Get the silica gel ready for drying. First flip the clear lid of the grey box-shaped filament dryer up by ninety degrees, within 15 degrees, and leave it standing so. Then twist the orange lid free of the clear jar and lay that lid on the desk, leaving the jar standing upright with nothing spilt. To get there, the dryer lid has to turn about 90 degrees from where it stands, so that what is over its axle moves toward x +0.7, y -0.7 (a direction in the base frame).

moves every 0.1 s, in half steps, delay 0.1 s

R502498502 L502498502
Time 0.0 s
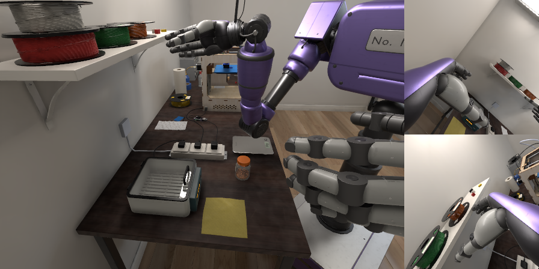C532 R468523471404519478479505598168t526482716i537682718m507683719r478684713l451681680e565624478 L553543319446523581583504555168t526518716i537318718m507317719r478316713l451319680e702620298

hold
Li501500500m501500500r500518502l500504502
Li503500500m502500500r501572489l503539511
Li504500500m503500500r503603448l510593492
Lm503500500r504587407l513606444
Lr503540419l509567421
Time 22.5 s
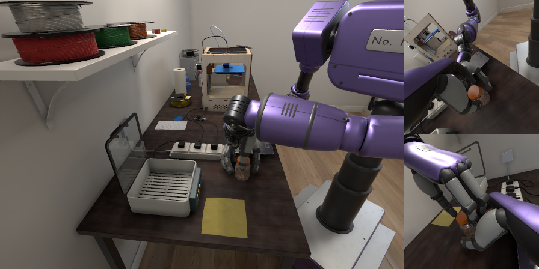C532 R542658428497557418400500504084t526527717i542637719m511637719r483570616l463569604e664632577 L542641426500600500474500403070t526467718i542370720m511370720r482430616l463432604e631558339

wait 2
R502500502
hold
Rt500503500i500497500m500497500 Lt500497500i500504500m500504500
Rt500512500i500488500m500488500 Lt500488500i500513500m500513500
Ri500488500m500488500 Li500513500m500513500
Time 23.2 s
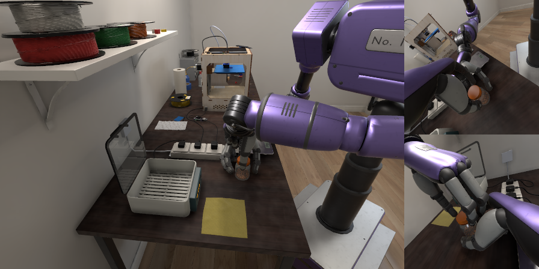C532 R542658428497557418400500504081t526528717i542635719m511635719r483570616l463569604e664632576 L542641426500600500475501403067t526465718i542372720m511372720r482430616l463432604e631558338

Rt500511500i500488500m500488500 Lt500489500i500506500m500506500
Rt500509500i499500500m500499500 Lt500498499i500503499m500503498r500500499
Rt500502499i499497499m500498499r500500499 Lt501484496i499509497m500509496r500500496l500499497
Rt501516497i499491498m500492497r500501496l500500497 L502498500t502471492i498516496m499516494r500500495l501500495
Rt502528493i499482496m500483495r500500495l501500495 Lt503464490i497518495m499517494r500500495l501499495
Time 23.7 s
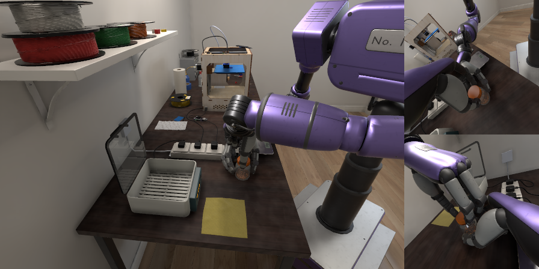C532 R542658428497557418400500504062t526538718i541626719m511626719r483570615l463569604e664632577 L542641426500600500474500403049t526457717i542382719m511382719r483430614l463431602e631558338

Rt503534491i498481496m499482494r500500495 Lr500500495l501499496
Rt503535491i498480496m499481494r499500495l501501496 L502496500500490500500t503465490i497519495m500518494r500499495l501499496
R502498502500502500500r499501495l501501496 L502496500500478500500r500499495l501499496e509504476
R504498502500504500500r500501495l501501496 L502498498500464502500t505465490r500499495l501499496
Rr500501495l500501496e495516474 L502496498500452502500i497518496r500499495l500499496
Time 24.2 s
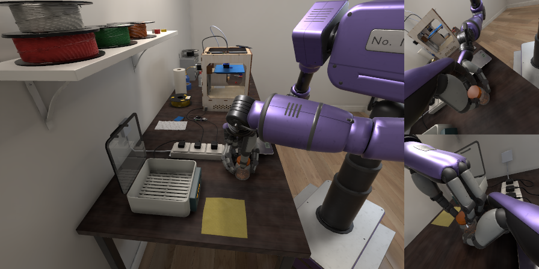C532 R542658428497557418400500504059t526540717i542625720m511625719r483571607l463570597e664632576 L542641426501600500485500401047t523456717i542383719m511382719r483429606l463430595e632558335

R504498502500504502500r500501495l500501496 L502496498502444502500e527492425
R502500502500506502500 L500496498502442502500t512465490i497515496r499499496l500499496
R504500502500508502500t505531492i497477494m499478492r499501496l500501496 L500496496504442502500t515467491r499498497e524482437
R506500504500510502500 L500496496504442502500t517468492i497513496r499498497l500498498
R504500504500510502500m499477492r499502497l500502498 L500496496502444502500t518469493i497512497m498519494r500498498e522502457
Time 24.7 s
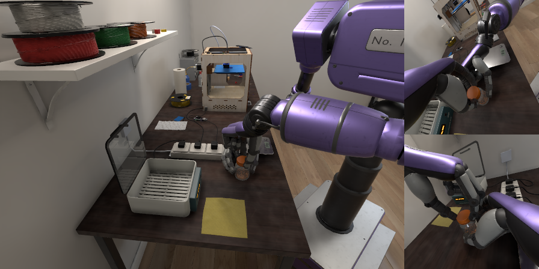C532 R543658428496557418400501505059t525542716i542626720m511627720r483572600l462572591e665633575 L543641426501600499534499406046t519455717i542385719m512381719r483428600l462428590e637552317

R504498504500510502500 L502496498502448502500t512469492m499518494r500497498l500499499e523532469
Rt503535492i498481496m499482495r500503498l500501499e509518462 L506498502502450502500t504468492i497515496m499515495e523552481
R502498502500506500500e495514474 L504498502500450502500t501469492m500514495r499498499e522562491
Re489514478 L504498504500450502500e514554501
R504500502500504500500e489516480 L504500504498450500500t500471492i498515496m500513495
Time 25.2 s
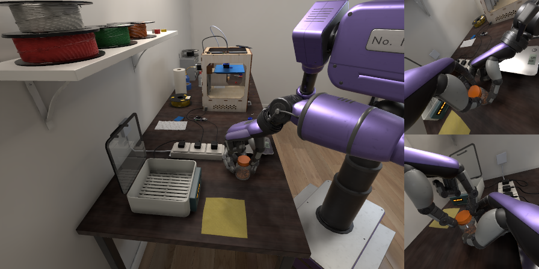C532 R543658428491558419401500511059t526539717i542623719m511623719r483575598l461573589e672634570 L542641426501600501575500434047t530456718i541383720m510383719r482425598l461427589e643557309

R504500500498504500500e489514480 L502498504498448500500
R502500502498506500500e489514480 L504498504498444500500
R502498502e487514482 L502498504496440500500
R504500500500506500500e487516480 L502498504496432500500
R504500500500506500500e487514478 L502498504496426500500t501469492i498516496m500515495
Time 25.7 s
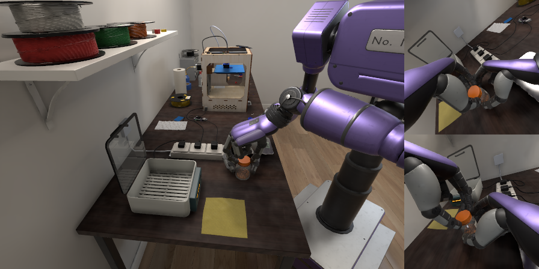C532 R543658428488557419401500515059t526539717i542623719m511623719r483575598l461573589e675634568 L543640426500600503599500484047t529456717i542383720m510383719r482425598l461427589e642563314

R504500502500506500500e489514478 L502498506494420498500
R504498502498506498500e487514480 L500496506494416498500
Re481514485 L500498506492426498500t502471492i497515496
R504500500500504500500e476514489 L502498504492442496500t502473493i497514496m500514495
L502498504494464498500t502472493
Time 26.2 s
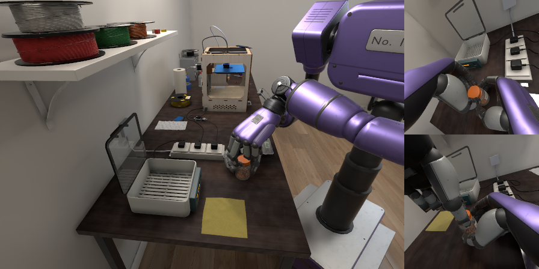C532 R543658428484557420402500520059t526539717i542623719m511623719r483575598l461573589e677634566 L542640426499600503584499555047t527456717i542383720m511383719r482425598l461427589e635570336

Lt502471492i498515496
Lt502470492m500515495
hold
L502496502498500500500t502473493i498513496m500513495
L502496502498502500500t501488498i499506499m500506498
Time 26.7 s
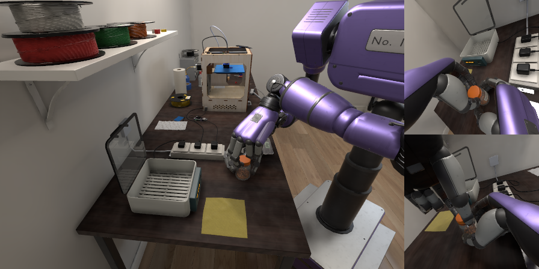C532 R543658428483558420402500521059t526539717i542623719m511623719r483575598l461573589e677634567 L542640426500600501577499563047t527456717i542383719m511382719r482425598l461427589e633570344

L502498502500504500500t500501500i500499500m500499500l500500501
L502498500500504500500t500502500i500498500m500498500l500500501
L502498500500504500500t500503500i500497500m500497500l501500500
L502498502500506500500t500503500i500497500m500497500l501500500
L502498500500508502500t499508500i499491500m500491500r500501503l501501503
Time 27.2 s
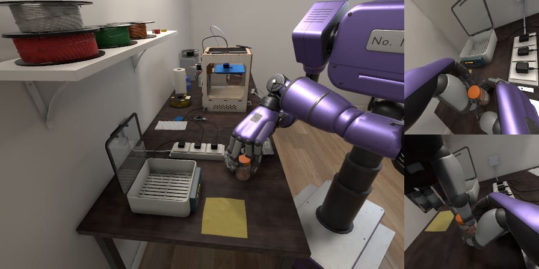C532 R543658428483558420402500521059t527539717i542623719m511623719r483575598l461573589e677634566 L543640426501600500580499561053t528459718i542380720m511379720r482425598l461427589e633570344

L502498500500524502500t499505500r501504510l502505506
L502498500500548500500m500495500r500502507l502506508
L502498498502568500500i500499500r501503511l500501507
L502498498504582500500r500502508l500500505e536482387
L504496498504586500500r500502508l501500503
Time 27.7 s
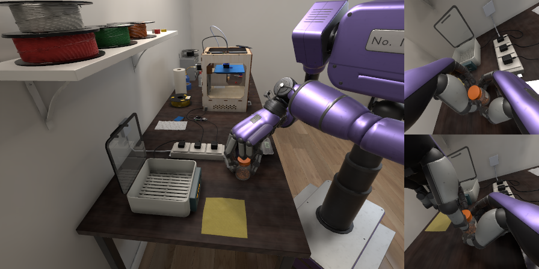C532 R543658428483558420402500521059t527539717i542623719m511623719r483575598l461573589e677634567 L542641426501600498597500523067t527465718i541372720m511371720r483429610l462431598e636568332

L504494500506576502500l502501505
L502496500508568502500l501500503e533490427
L502496498508562502500l501500503e524476441
L500494498508554502500e516472455
L502494500506548502500
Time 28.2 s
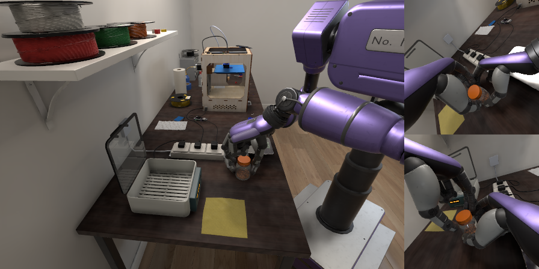C532 R543658428483558420402500521059t527539717i542623719m511623719r483575598l461573589e677634567 L543641426501600498589498454067t527465718i542372720m511372720r483430615l463432603e641558313

L502496500506544502500
L500496498506544502500
L498498498504546502500
L500498500504546500500
L500498504504544500500
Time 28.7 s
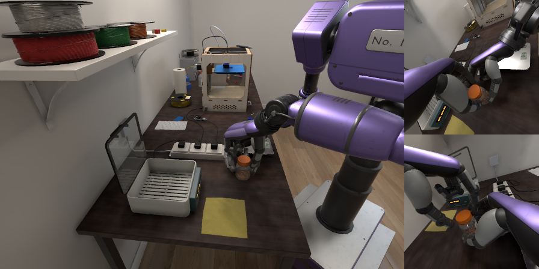C532 R543658428483558420402500521059t527539717i542623719m511623719r483575598l461573589e677634566 L542641425500600499558499419067t527465718i542372720m511372720r483430615l463432604e642555310

L500498502502544500500e487528536
L502500502500548500500e480512547
L502500504500552498500m501499500
L502500504498554498500
L504500504498554498500m501498500
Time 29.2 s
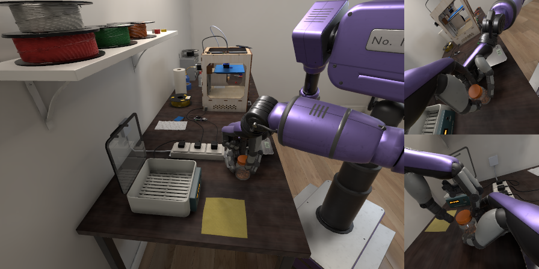C532 R543658428482557420402500521059t527539717i542623719m511623719r483575598l461573589e677634566 L542640425499600501514501401066t527465718i542372720m511373719r483430615l463432604e638559319

L502500504498554498500e462494601
L502498504496548498500
L502496506496528500500m499500500
hold
R502498500 L504500500
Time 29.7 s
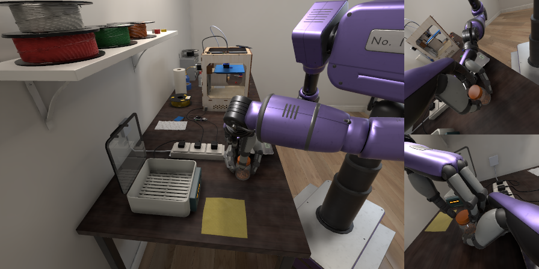C532 R543658428483558420402500521059t527539717i542623719m511623719r483575598l461573589e677634566 L542640426500600503474503403067t527465718i542372720m511371719r483430615l463432604e631559337

hold
L502498502498500500500
hold
Lt500492500i500509500m500509500
Lt500488500i500513500m500512500
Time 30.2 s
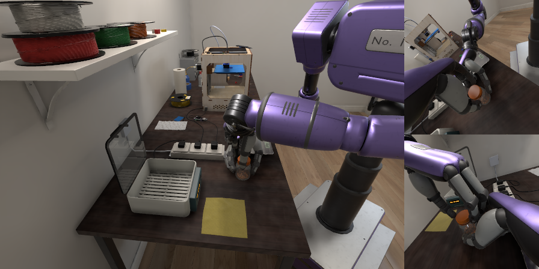C532 R543658428483558420402500521059t527539717i542623719m511623719r483575598l461573589e676634567 L542640426500600501474500403067t527465718i542372720m511372719r483430615l463432604e631558338

Lt500488500m500512500
Lt500501500i500501500m500506500
Lt500494498i499505498m500503498
Lt501480495i498512497m500508496r500499496l500499497
Lt503466491i498518495m500514494r500500495l501499495
Lt503463490i498520495m500516494r500500495
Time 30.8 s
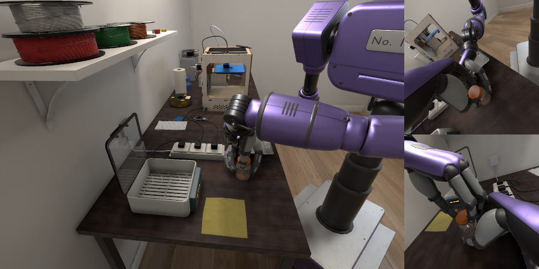C532 R543658428483558420402500521059t527539717i542623719m511623719r483575598l461573589e676635566 L542640426500600501474500403050t526458718i542381720m511382719r483430615l463432604e631558338

L502498500500488500500m499516494r500500495l501499496
R502500502498502500500e478512491 L502498500500466500500i497520495r500499495l501499496
R504498502498504500500e478512491 L504496498500450500500t504464490m499517494r500499495l501499496e526508433
R504498502500504500500e483514485 L504496498502444500500r500499495l500499496e527494421
R504498502500504500500t502536491m500483495e485514481 L504496500504442502500r499499495l500499496
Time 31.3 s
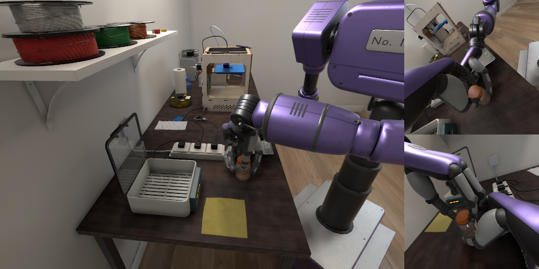C532 R543658428482557420403500522059t527539717i542623719m511623719r483575598l461573589e676634567 L542640426501600499496499400048t525456717i542382720m510383719r483429606l463430596e634558329

R502498502500504500500e483514483 L504496498504444502500
R504498502500504500500e481514483 L506496500504448502500t505464490r499499496l500499496
R504498502500504500500e483516483 L506498500502452502500e521500461
R502498502500504500500e483514483 L506498502502454502500r500498497l500498498e521528473
R502498502500504500500e481514483 L504498502502452502500e523558483
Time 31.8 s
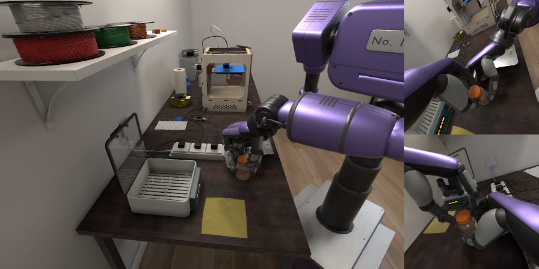C532 R543658428479557421403500526059t526539717i542623719m511623719r483575598l461573589e678634566 L542640426501600500547500412047t526456717i542382720m511383719r483428600l462428590e640550312

R504500500500504500500e481514485 L504498502500452502500r500497499e524578493
R504500500500504500500e481516483 L504500504500452500500e522590509
R502498502498504500500e483516483 L504498504498450500500e515576517
R502498500498504500500e483514483 L504498504498448500500
R504500500500504500500e481514483 L504498506498444500500
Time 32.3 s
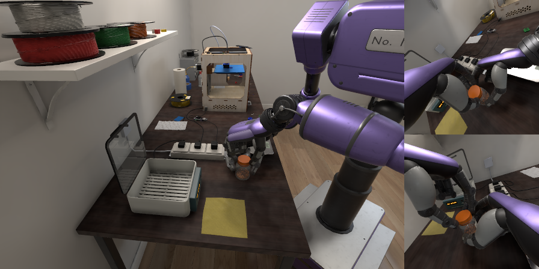C532 R543658428476558422404500529059t526539717i542623719m511624719r483575598l461573589e679635564 L542640425501600502583501444047t526456717i542382720m511383719r483426598l462426589e645567310

R504500502500504500500e481514483 L502498506496440500500
R504500502500504500500e481516483 L502498506496434498500
R504500500498506500500e481516483 L502498506494426498500
R504500500498506500500e481516481 L502498506494420498500
R504500500500506500500t504536491i497481496e481516481 L502498508494414498500
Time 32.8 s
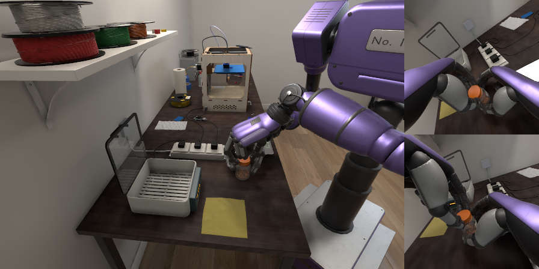C532 R543658428473557423406500534059t526539717i542623719m511624719r483575598l461573589e680635563 L542640426500600503600500504047t526456717i542382720m511383719r483425598l462426589e642574322

R504498500500504500500e475514485 L502498508494422498500e462496607
R504498500500504500500e472514491 L500498508492440496500m500515495r499499499e463474589
Rt503537491i498480496m499480494e470514493 L500496504492464496500e474476559
L502492504
L502490504
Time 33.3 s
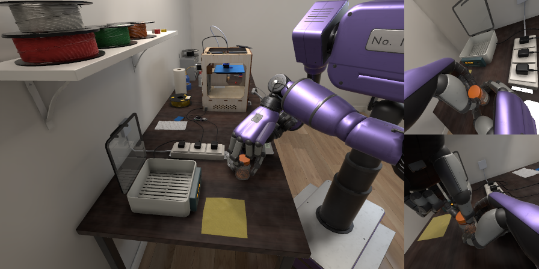C532 R543658428469558424408500538058t527539717i542624720m511624719r483575598l461573589e680635562 L542640426500600502577499563048t526456717i542382720m511383719r482425598l462426589e635574344

L502488502
hold
Rt503538490i497479495
L502498502
Lt505465490
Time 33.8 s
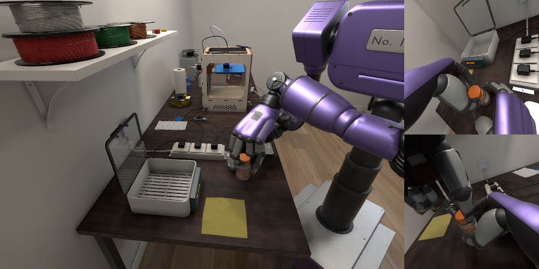C532 R543658428469558424407500538058t527539717i542623720m511623719r483575598l461573589e679635563 L543638426500600501578499563048t526456717i542382720m511383719r482425598l462426589e634573345

hold
hold
hold
hold
hold
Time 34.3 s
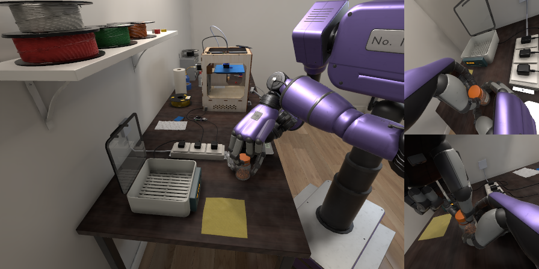C532 R543658428470558424407500538058t527539717i542623720m511623719r483575598l461573589e679635563 L543638426500600501578499563048t527456717i542382720m511383719r482425598l462426589e634573345

hold
Rt502535492i498482496m500483495r499500501l501499501e470514495 L502486502500502500500e498486488
Rt501517497i499495498m500495497r500499503l501500504e460512503 L502474500500508500500e493468476
Rt500494500i500511500m500511500r500497511l501499509e456512506 L506462490500516500500e494452452
Rt500485500i500518500m500518500r501494512l501497509e452512508 L511460476498526500500e505458430
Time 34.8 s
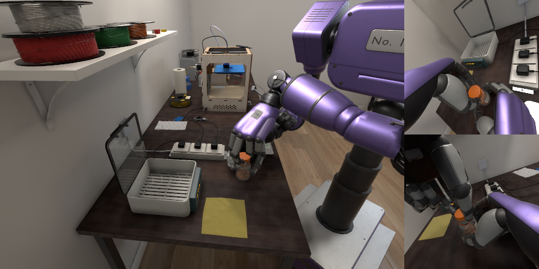C532 R543658428469557424407500538059t527538717i542623720m511623719r482574599l461573590e677635564 L542636426500600500579500561047t528456717i542382720m511384719r482425598l462426589e633569344

R502498500t499481500i500518500m500518500r500497513e450512508 L515472459500532500500e521476409
Rt499487500i500510500m500510500l500499503e452512506 L518490451502534498500e532492399
Rt500496500i500502500m500502500r500500503l501500503 L520500445502534498500e542500394
R502498502r500501502l501500503 L522502443502534498500e546502398
R502496502t500501500i500498500 L522502443502534498500e552502398
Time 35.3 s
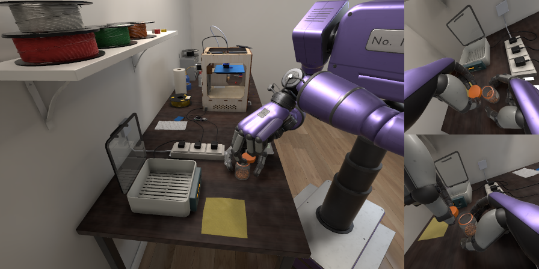C532 R543658428469557424407500538095t526521717i542643720m511643719r483570615l462570600e672635568 L546630416499600499594501535047t528456717i542382720m511384719r482425598l462426589e638562322

R502496504m500499500l500499502 L520504443502534498500e559520408
R504494510 L520510445502534498500e563526414
R509488520l501499502 L520520447502532498500t502464490m499514495
R511476536500496500500e469486539 L516538455502528500500
R512466552500490500500e453468572 L513560470502524500500
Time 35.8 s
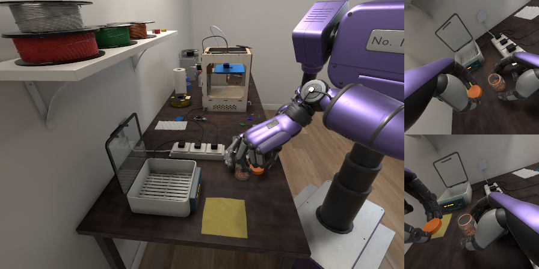C532 R544657430469558424407500538093t526522717i542641720m511641719r483571616l462569603e673634571 L551633401500600499600500502047t528456717i542382720m511384719r482425598l462426589e651563299

R504462558500480500500e433452596 L507576486502518500500
R494464556500470500500e414440607 L506578496502512500500
R488466550500468502500e402434604 L504570498502506502500
R488472542500472502500e403436588 L502564500502504502500
R493478530500482502500e422454555 L502550500500504502500
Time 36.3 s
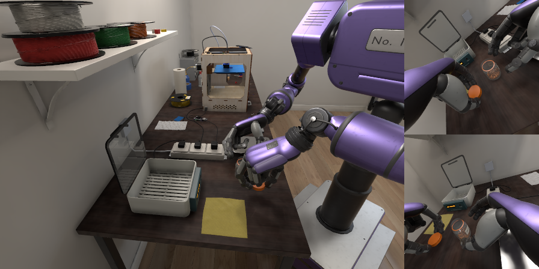C532 R545648443486557419402501517093t526522717i542641720m511641719r483571616l463569604e659615599 L552652397500600500599500486047t527456717i542382720m510384719r482425598l462426589e659571294

R497486520500490502500e445476526 L502538500500504502500
Re468502501 L504526502
R500498504 L504516502502502500500
L502506502
L502500500500500502500
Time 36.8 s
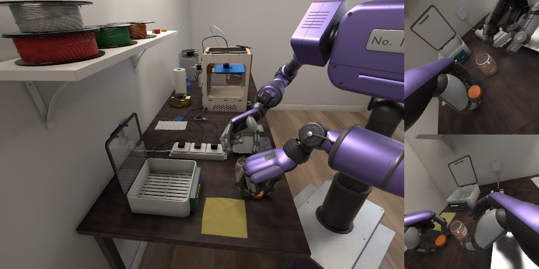C532 R544645447495557418400500507093t526522717i542641720m511641719r483571616l463569604e649604610 L552662397500600500598500482047t527456717i542382720m510384719r482425598l462426589e661576294

hold
hold
L502500502500502500500t502472493i498516496m500511496
L502500502500504500500t500489498i499506499m500504499
L502500502500504500500t500501500i500499500m500499500l500500501
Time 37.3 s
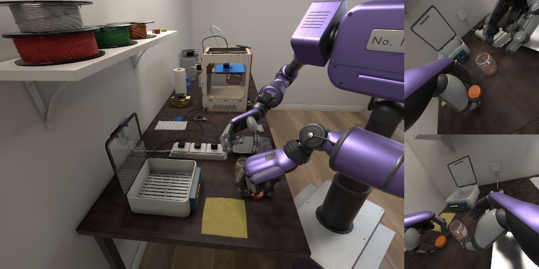C532 R544645447494557418400500508093t526522717i542641720m511641719r483571616l463569604e650605609 L552662397500600500598501481047t527456717i542382720m510383719r482425598l462426589e662576294

L502500500500504500500t500502500i500498500m500498500l500500501
L502498500500504500500t500503500i500497500m500497500l501500500
L502496500t500503500i500496500m500496500l501500500
L502488502t500507500i499491500m500491500r500500505l500501503
L502480502t500505500i499493499r500501507l501504508
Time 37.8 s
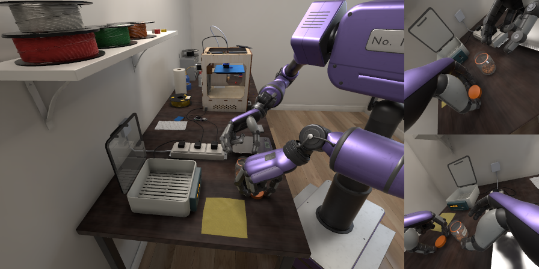C532 R544645447494557418400500508093t526522717i542641720m511641719r483571616l463569604e650605609 L552662397500600500598500478055t527460718i542378720m510380719r482425598l461426589e662575293

L502466502t499503500i499496499r501506509l501502506
L502450502m501499500r501503509l501503508
L502426502r500500506l501502507e486456493
L502410502r499499506l502502505e484446491
L500406502l501500503e484446493
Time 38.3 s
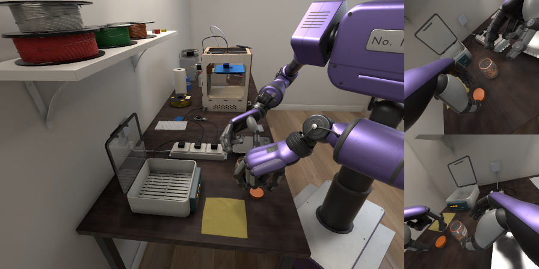C532 R544645447494557418400500507093t526522717i542641720m511641719r483571616l463569604e650605609 L553650397499600501598501478067t526465718i541371719m511372719r483429611l462431600e661570291

L502422502i500501500r500501503l501500502
L502444502r500501502
L502466502
L502486502
hold
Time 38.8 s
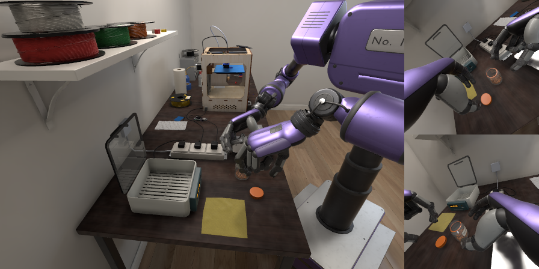C532 R544645447494557418400500508093t526522717i542641720m511641719r483571616l463569604e650605609 L552632397499600501598501478066t526465718i541372719m511372719r483429615l463432604e658559289

L502498500
hold
hold
hold
hold
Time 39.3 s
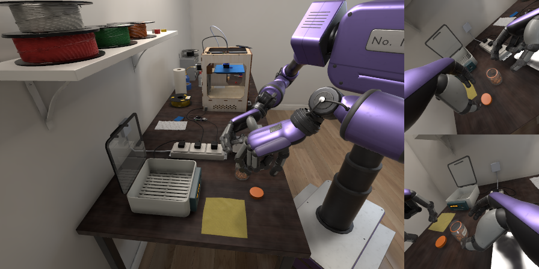C532 R544645447494557418400500508093t526522717i542641720m511641719r483571616l463569604e650605609 L552632397500600500598500478066t526465718i541372719m511372719r482430615l463432604e658559290

hold
hold
hold
hold
hold
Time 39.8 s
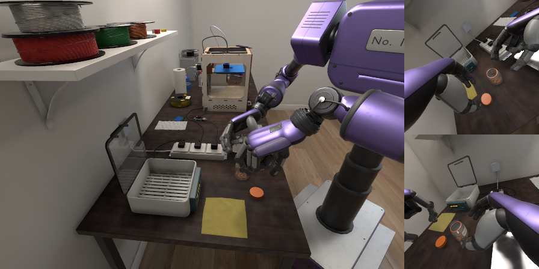C532 R544645447494557418400500508093t526522717i542641720m511641719r483571616l463569604e650605609 L552632396500600500598500478066t526465718i541372719m511372719r482430615l463432604e658559290

done
